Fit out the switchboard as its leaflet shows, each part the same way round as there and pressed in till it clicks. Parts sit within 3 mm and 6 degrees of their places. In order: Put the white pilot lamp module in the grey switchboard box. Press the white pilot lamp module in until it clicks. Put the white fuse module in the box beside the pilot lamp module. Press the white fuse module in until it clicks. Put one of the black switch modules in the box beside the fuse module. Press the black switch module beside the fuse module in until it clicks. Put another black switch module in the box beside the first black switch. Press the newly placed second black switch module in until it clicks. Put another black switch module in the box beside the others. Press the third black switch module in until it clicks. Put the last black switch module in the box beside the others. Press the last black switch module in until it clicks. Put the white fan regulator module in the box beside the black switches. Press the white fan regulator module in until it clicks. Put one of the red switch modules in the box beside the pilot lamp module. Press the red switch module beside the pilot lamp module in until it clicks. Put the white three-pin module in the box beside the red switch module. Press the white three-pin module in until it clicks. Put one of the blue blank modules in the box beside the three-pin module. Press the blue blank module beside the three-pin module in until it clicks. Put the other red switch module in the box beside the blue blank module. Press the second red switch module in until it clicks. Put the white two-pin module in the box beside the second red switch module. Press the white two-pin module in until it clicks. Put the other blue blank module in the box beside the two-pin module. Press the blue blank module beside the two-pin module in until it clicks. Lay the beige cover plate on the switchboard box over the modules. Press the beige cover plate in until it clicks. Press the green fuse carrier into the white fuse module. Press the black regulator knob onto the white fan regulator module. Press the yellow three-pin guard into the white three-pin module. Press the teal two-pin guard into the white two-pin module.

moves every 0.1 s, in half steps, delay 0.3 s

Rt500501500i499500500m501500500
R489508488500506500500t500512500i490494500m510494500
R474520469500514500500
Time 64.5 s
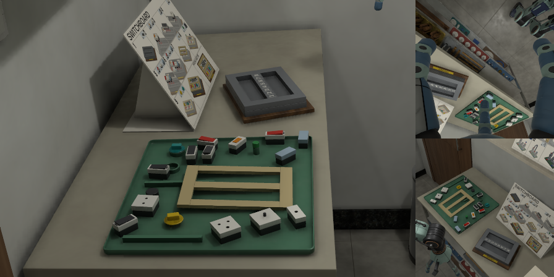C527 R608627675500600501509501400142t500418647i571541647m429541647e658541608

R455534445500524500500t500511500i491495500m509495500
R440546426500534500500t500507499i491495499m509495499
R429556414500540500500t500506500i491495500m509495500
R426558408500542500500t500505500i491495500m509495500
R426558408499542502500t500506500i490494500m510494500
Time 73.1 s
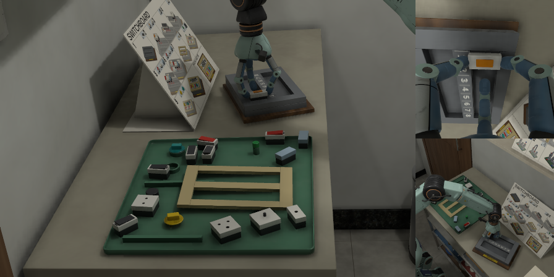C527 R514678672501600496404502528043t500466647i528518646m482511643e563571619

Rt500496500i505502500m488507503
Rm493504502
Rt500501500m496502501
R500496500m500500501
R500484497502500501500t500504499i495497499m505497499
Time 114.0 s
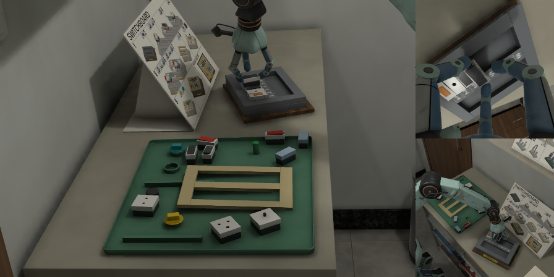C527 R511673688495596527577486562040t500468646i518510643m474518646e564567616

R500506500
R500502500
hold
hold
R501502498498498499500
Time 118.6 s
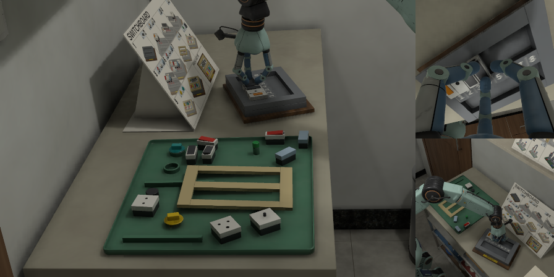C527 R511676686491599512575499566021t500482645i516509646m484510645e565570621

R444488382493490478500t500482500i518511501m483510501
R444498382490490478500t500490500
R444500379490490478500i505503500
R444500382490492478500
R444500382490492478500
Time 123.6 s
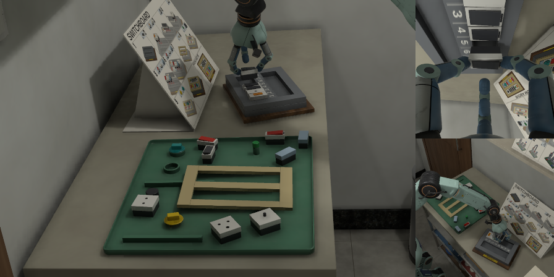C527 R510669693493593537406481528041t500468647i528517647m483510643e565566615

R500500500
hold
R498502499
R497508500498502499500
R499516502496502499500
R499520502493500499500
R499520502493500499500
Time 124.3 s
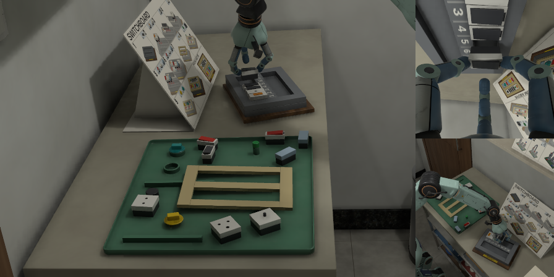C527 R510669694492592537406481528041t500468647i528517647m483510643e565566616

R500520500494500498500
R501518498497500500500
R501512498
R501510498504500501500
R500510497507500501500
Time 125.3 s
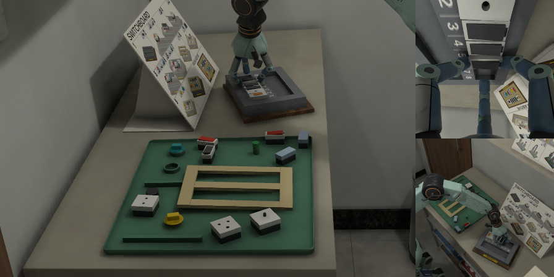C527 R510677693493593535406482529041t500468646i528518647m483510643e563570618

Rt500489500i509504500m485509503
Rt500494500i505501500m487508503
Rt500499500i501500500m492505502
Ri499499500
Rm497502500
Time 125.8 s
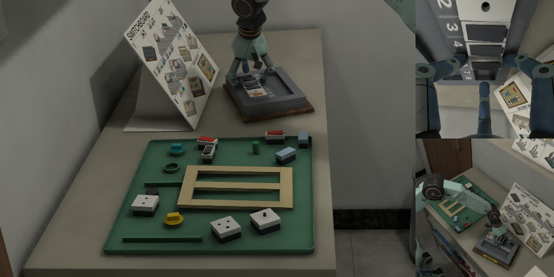C527 R510677693493593536406482529060t500459647i535522647m473515645e562570618

R500492500496500499500t500502500i497498500m503499500
R501478498489500501500t500506499i493496499m508496499
R500470497479500503500t500510500i491495500m509495500
R500474497466498502500t500512500i490494500m510494500
R500484497469498502500t500511500i490494500m509494500
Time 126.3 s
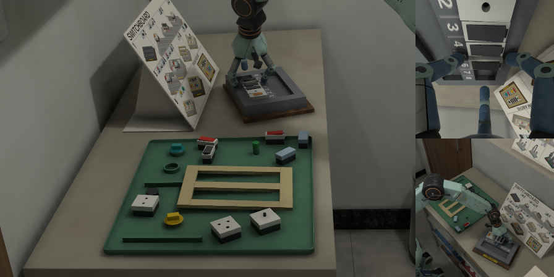C527 R510676693494594535406483529067t500458647i536521647m465520647e563570618

R498494499483498501500t500512500i490494500m510494500
Rt500501500i498499500m502499500
Rt500505499i494496498m506497498
Rt500501500i499499500m501500500
Rt500505499i495497498m505497498
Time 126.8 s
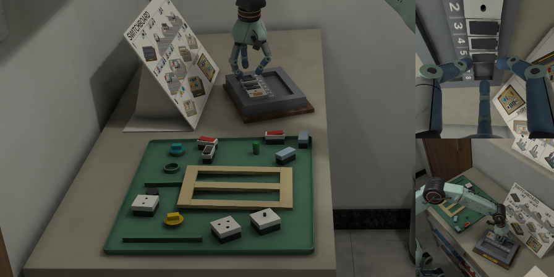C527 R510671692492599514406488531036t500474646i523514647m478512646e565571622

R499504502t500506498i493496497m507496497
R499510504t500499500i500500501m499500500
R499518504t500501500i498499500m502499500
R502520501t500497501i504502502m496502502
R501520498t500501500i499500500m500500501
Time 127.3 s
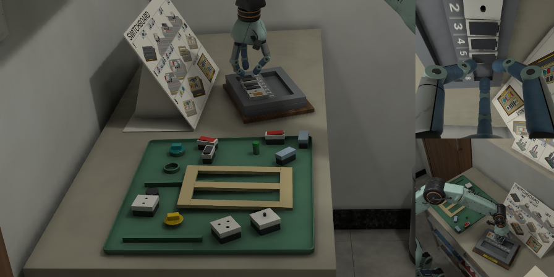C527 R510671692492599514406488531024t500479645i517510645m484509645e564572623

R500522497t500499501i502501501m498501501
R500528497
R498530499
R498526499
hold
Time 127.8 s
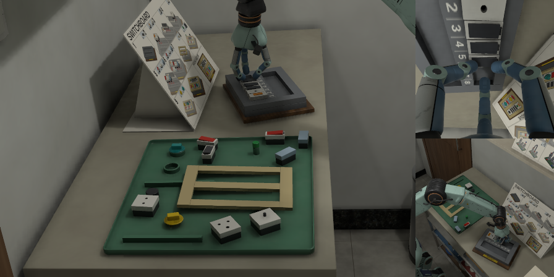C527 R510675692492599514406488531023t500480645i516511645m483510646e564574624

hold
R497500497t500498501i501498501m502499499
R495474490t500500501i499497501m504498499
R483454459498492499500t500498500i502499500m501499499
R474452421497484497500t500495501i505503501m495503501
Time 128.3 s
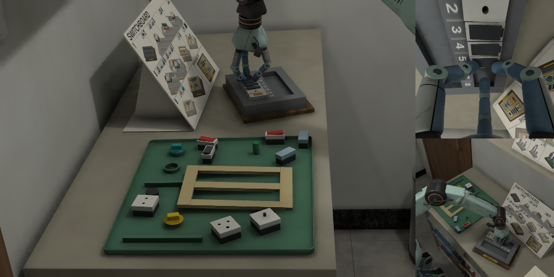C527 R510676692492599514406488531023t500481645i515512644m482510646e563574624

R467468396497478495500t500491501i509505501m491505501
R463484388497476495500m491505501
R461494383497476495500
R463498385495476493500
R461500383495476493500
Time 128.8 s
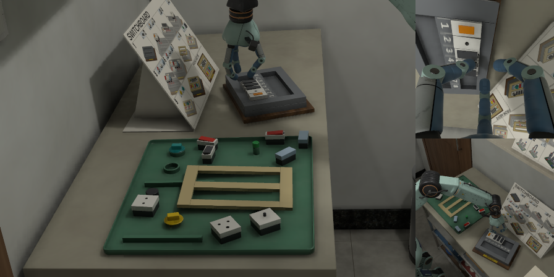C527 R504667674493599511402491519034t500474646i521513646m479512646e564566615

R463502385494476495500
R463500385494476495500
R463500385494476495500
R461504383493476496500
R461510383493474496500
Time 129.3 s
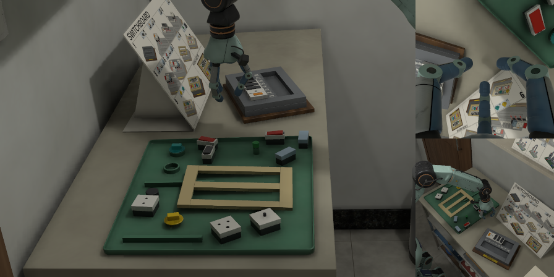C527 R493667641497600507400497496041t500471646i525514646m475514646e560561600

R465522395495476496500
R470536410495480496500
R481544440496488499500
R491542471497494500500
R498526490497498500500
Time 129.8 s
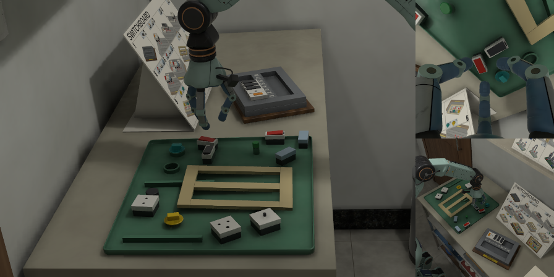C527 R483670611500600502404501473042t500471646i525514646m475514646e555562589

hold
hold
hold
R500510500
R498520499
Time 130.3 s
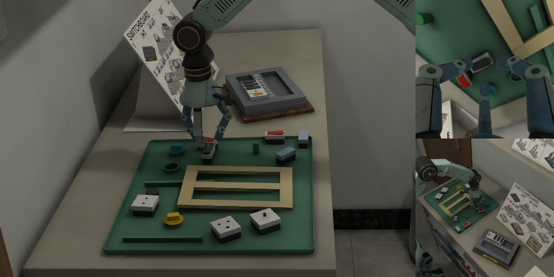C527 R481677604501600500405501469042t500471646i525514646m475514646e550566586

R498528499
R500530500500500503500
R500528500
R500522500t500506500i495497500m504498500
R500512500t500512500i490494500m510495500
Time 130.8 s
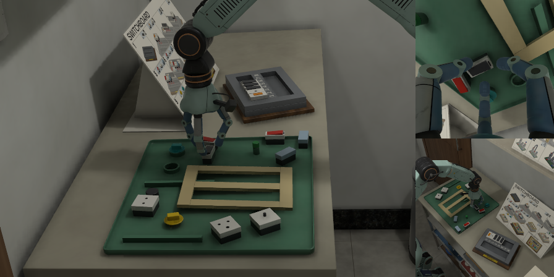C527 R481682604500600500405500469042t500471646i525514646m475514646e549568587

R500504500m510495500
Rt500502499i497498499m503498499
Rt500504498i493496497m507496497
Rt500508496i490494495m510493495
R501500498i491495496
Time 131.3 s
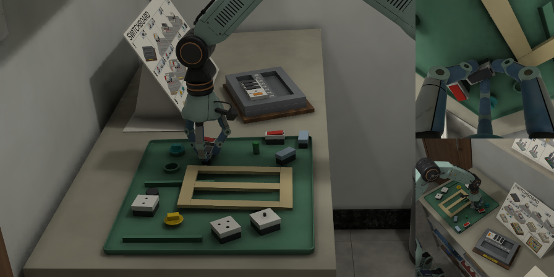C527 R481686604499600500405499469024t500481647i517510647m482511647e547570587

R510492498
R520488496t500504498i496498498m506496497
R525496496
R522508496t500503499i497498499m504497498
R513508498t500502500i499499500m501499500
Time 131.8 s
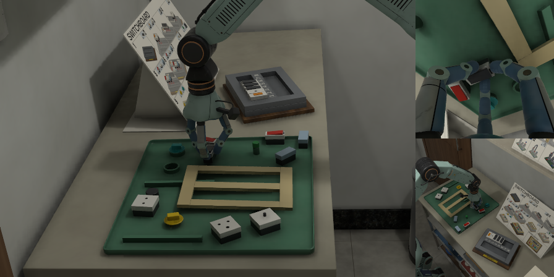C527 R482685604499600500405499469021t500481646i515509645m483510646e548569587

Rt500499500i501500500m499500500
R500500500t500497500i502502500m497502500
Rt500495500i504503500m496502500
Rt500492500i508505500m493504500
Rm495503500
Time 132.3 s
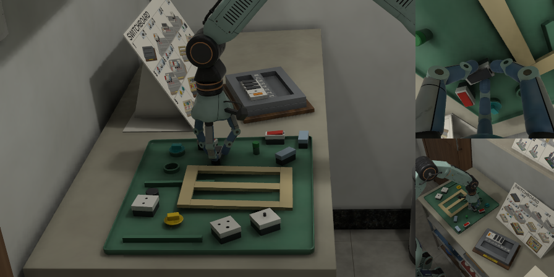C527 R486686603499600500405499469024t500480646i517509646m482511646e550566587

hold
R500498500t500494500i506504500m495502500
R500488500t500493500i506504500m494503500
R499476502500496500500i506503501
R492470506500472500500t500491500i508505500m492505500
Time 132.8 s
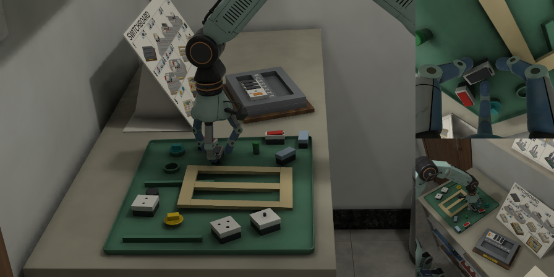C527 R486686603499600500405499469041t500471646i524514646m476515646e550566587

R484470512500446500500
R480476517500432500500i505503500
R483484517500436500500
R489492509500462500500
R497498503500488500500
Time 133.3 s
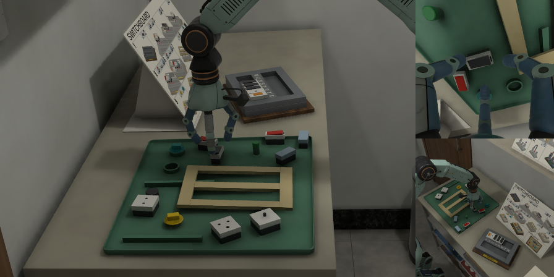C527 R484679605499600500417500444063t500460646i534520646m466520646e552565587

hold
R500500500500500500500
hold
R500502500
R500510500
R500518500500502500500
R500526503
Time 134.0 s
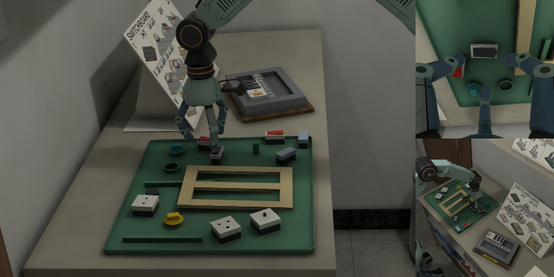C527 R482678607500600500433500426065t500459646i535520646m465520646e551566588

R502528501
R500528500
R500524500t500505500i495497500m505497500
Rt500511500i490494500m510494500
R500504500t500511500i490494500
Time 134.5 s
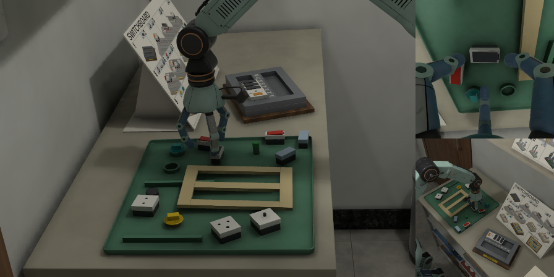C527 R482683607500600500432500427065t500459646i535520646m465520646e549568588

Rt500502500i499499500m501499500
R500500500t500502499i496497499m502498499
Rt500505498i492494497m506497498
R500496500t500508497i490493496m509495496
R500472500
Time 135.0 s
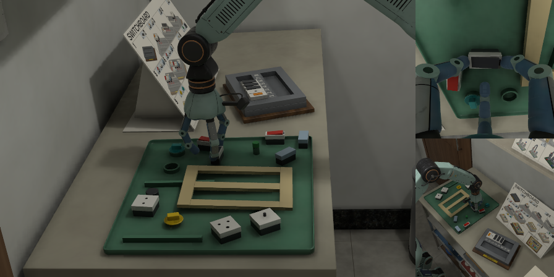C527 R482686607500600500432500426049t500466647i529518647m473516646e548570589

R500446506501502498500t500510498i491491497m506496498
R509430535501512498500i493490497m503498500
R518428567500524500500i493489497
R526446595500534500500
R531470613500540500500
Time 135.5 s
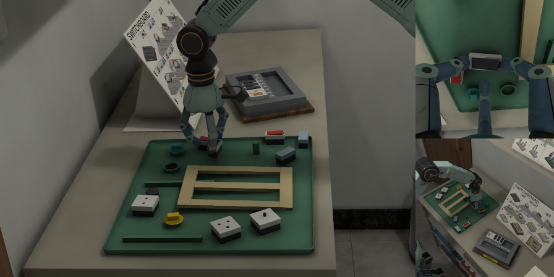C527 R482680607500600500432500427042t500467646i525519646m481511643e550567588

R532490621500542500500i493488497
R533498623501542498500
R535500621501544498500
R535500621501544498500
R535502621501542498500
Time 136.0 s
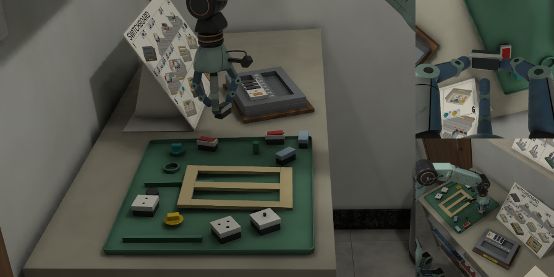C527 R489668634500600500412500452040t500468646i526519646m483510643e557563598

R533500623502542501500i493487496
R533500623502544501500
R533502620503542500500
R532504618503540500500
R530506611503538500500
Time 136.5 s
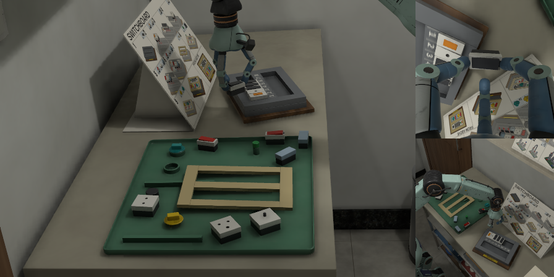C527 R499668667500600500400500492040t500468646i527518646m483510643e559571615

R522512581500530500500
R513518549500518500500
R507512522503508500500
R502504507
hold
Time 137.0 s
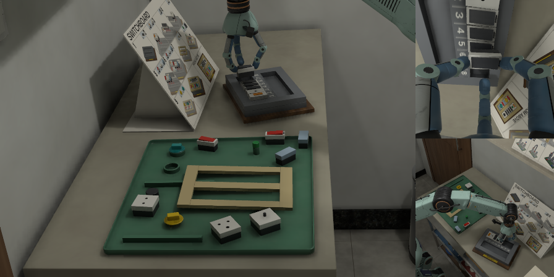C527 R507669697500600500404500528041t500467647i527517646m483510643e561586632

hold
R499504502496496499500
R499510504490494499500
R499518504490496499500
R502522501490498499500i493488497
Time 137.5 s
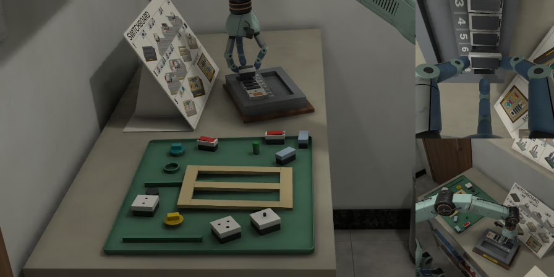C527 R508671700500600501405500531041t500467647i527517646m483510643e561588633

R501522498491500498500
R500520500
R498516499
R501512498502500501500
R501508498506500502500
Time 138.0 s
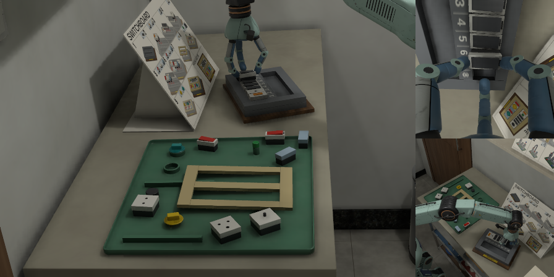C527 R508675700502600492404504528041t500467647i528517646m483510643e560597638

R500508497507500501500t500507498i493492498
R500508497t500502499i498497499
Rt500499500i501500500m499501500
Rt500497500i503501500m497502500
Rt500495500i505502500m495503500
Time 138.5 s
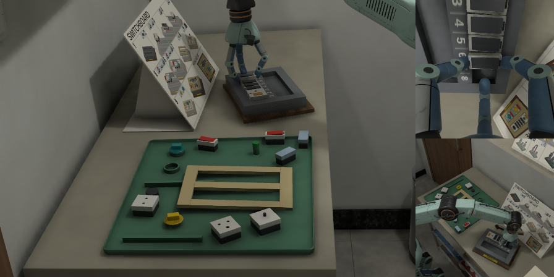C527 R508678700501600495404502528041t500468647i528517647m483510643e560595637

Rt500489500i510504500m485508502
Rt500492500i508503500m485508503
Rt500496500i504502500m487507503
Rm493504502
Rt500501500i499500500
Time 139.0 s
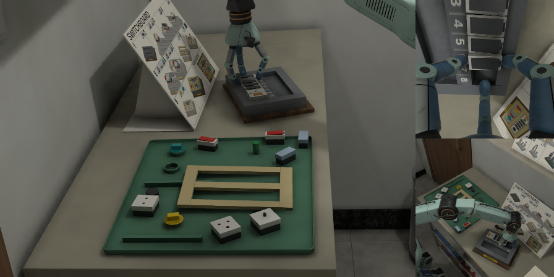C527 R508679700501600495404503528052t500462647i533520647m477513643e560595637

R500496500502500501500m500501500
R501482496502502504500t500504499i495497499m505497499
R502466494503502505500t500505500i496497500m504498500
R504466490505504510500t500512500i490494500m510494500
R503476487506506511500t500511501i490494501m510495501
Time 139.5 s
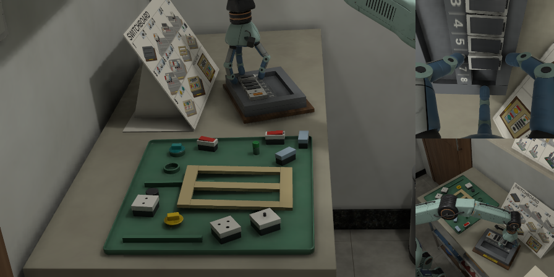C527 R508678700501600496404502528068t500458647i537521647m465520647e560595636

R502486491t500511500i490494500m510494500
R503494497t500512500i489494500m510494500
R500500500t500503499i496498499m503498499
Rt500506498i493496497m507496497
Rt500501500i499499500m501499500
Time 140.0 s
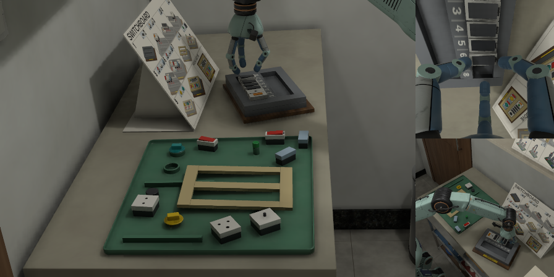C527 R509671698494600500405494532042t500471647i526515647m476514647e563583632

Rt500505499i495497498m505497498
R499508504t500505499i495497498m505497498
R499516507t500499500i500500501m500500501
R500520506t500501500i499499500m501499500
R500520500t500498501i502501502m497502502
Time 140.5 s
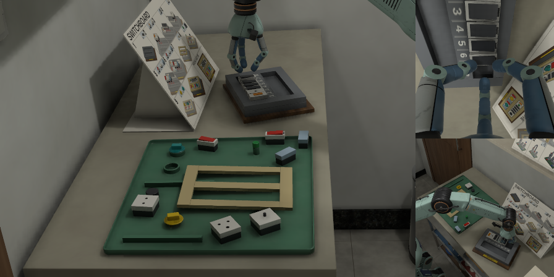C527 R509671698494600500405494532026t500478646i518511646m483510646e563583632

R500522497t500501500i500501500m500501500
R500524497t500499501i502501501m498501501
R500528500
R500528500
hold
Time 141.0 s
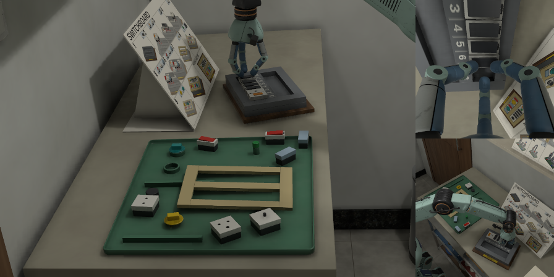C527 R509675698494600500405494531021t500480645i516509645m484509646e562585633

hold
hold
R497498500t500500501i499498500m504498498
R498472493t500502500i498497500m505497498
R497452458502498501500t500497500i502500500m500500499
R500450415t500486501i513507502m487508501
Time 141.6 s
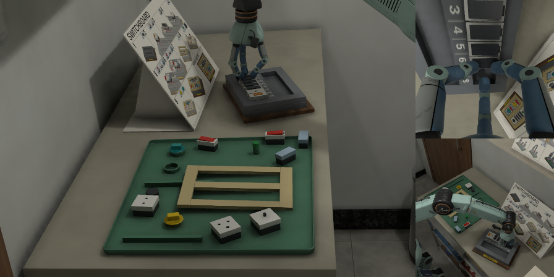C527 R509677698494600500405494531021t500482645i515510644m483510646e562586633

R500466388503496500500t500478502i520512502m479512502
R499484380501494498500t500481501i518510502m481511502
R499494377501494498500
R501498378501496498500i505503500
R501498375500496497500
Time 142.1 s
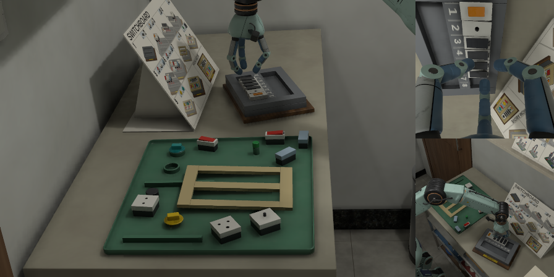C527 R509667682493600501405493530041t500470646i524514646m476514646e564571621

R499498377500494497500
R499500377501494498500
R501500378501496498500
R501500378500496497500
R499500377500496497500
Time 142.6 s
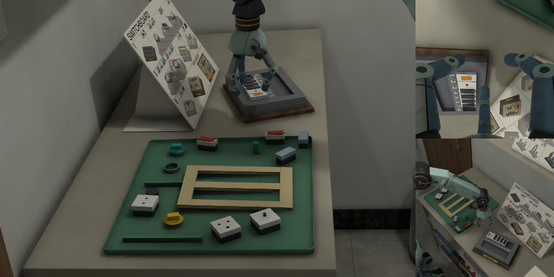C527 R508667648494600503403494525065t500459646i535520647m465520647e568556601

R499500377501494498500
R499498377
R499500380498496499500
R499500377498494499500
R499500377501494498500
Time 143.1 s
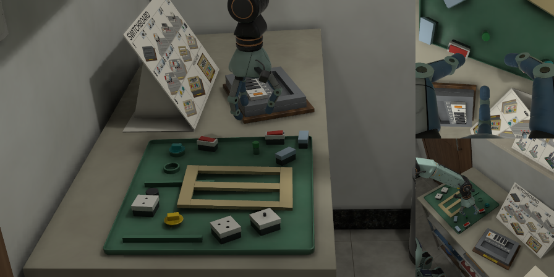C527 R508667614495600505402494520066t500459646i535520647m465520647e573548585

R501500375501494498500
R499500377
R499502380500496497500
R499504377500494497500
R498510378500494500500
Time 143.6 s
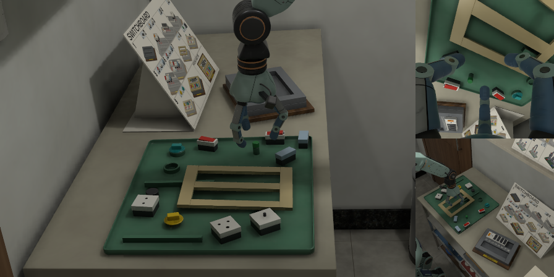C527 R508667580496600507401495515066t500459646i535520647m465520647e575546574

R498522384500496500500
R498534400500496497500
R499540435
R499542467
R499526489
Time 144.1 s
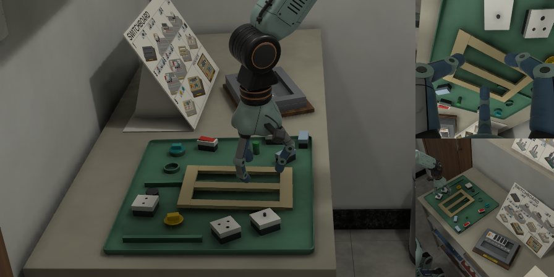C527 R508669547496600508401495511066t500459646i535520647m465520647e571548563

hold
hold
hold
R497512500
R496522499500500503500
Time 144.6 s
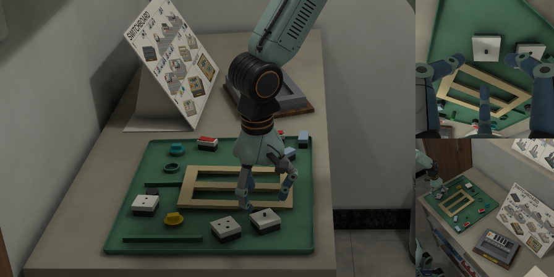C527 R508677537497600508401497510066t500459646i535520647m465520647e566553557

R496528499
R497530500
R499528502
R500524500t500506500i495497500m506497500
R500512500t500512500i490494500m511494500
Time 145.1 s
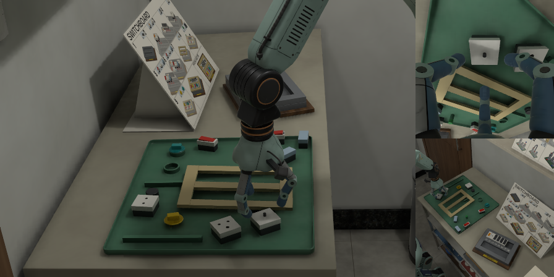C527 R507681537496600508401495510066t500459646i535520647m465520647e563555556

R500504500t500512500i490494500m511494500
Rt500502499i497498499m503498499
Rt500502499i495496498m504498498
Rt500506497i491493496m507496496
R500496500t500508498i490493497m508495497
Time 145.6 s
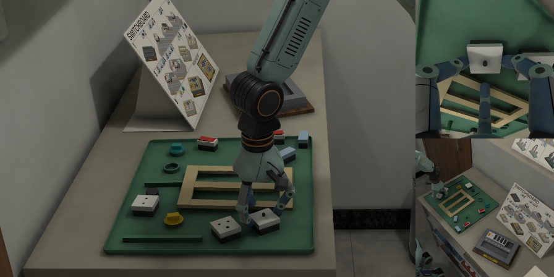C527 R507686537496600508401495510050t500467647i530518647m473516647e561557555

R500472500t500510497i490492496m508495497
R500444506t500510498i492491497
R501426535500502500500i493489497
R499426571m501500500
R497446604500504500500
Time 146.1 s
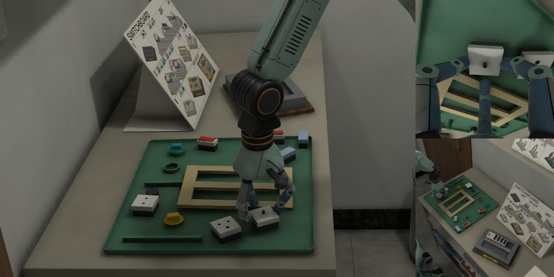C527 R507683537496600508401495510041t500467646i526519646m481511643e562556556

R499472622
R500490628501504498500i493488496
R498496629501506498500
R498500632501506498500
R500500633503506500500
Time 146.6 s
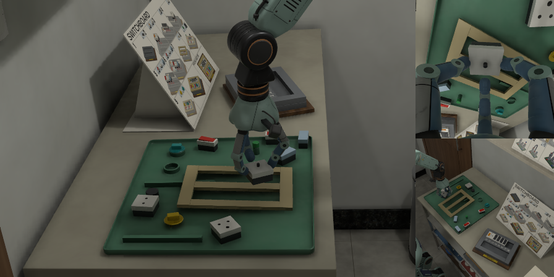C527 R507668558496600507401495512039t500468646i526519646m484510643e573547567

R500502630i493487497
R498502629503504500500
R498502629502506501500
R498502629502506501500
R498500632503504500500
